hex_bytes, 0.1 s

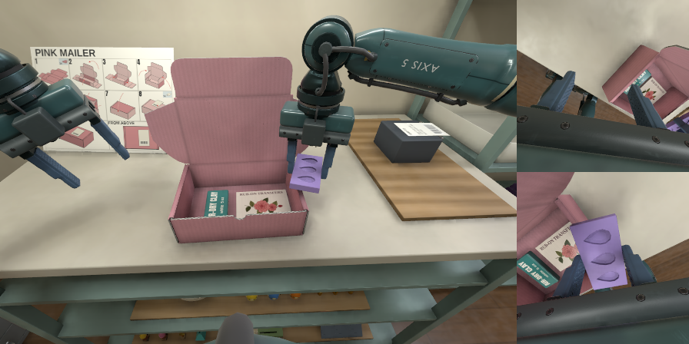R 95 257 331, 1 100 -1, 96 -1 -28, 52. L -266 216 288, 24 96 15, 80 -28 54, 75. Base. Camera 1236, 0 63 78, 100 0 0

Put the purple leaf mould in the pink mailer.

7DE6E48217FC8016D790E800800800800800800515800800800
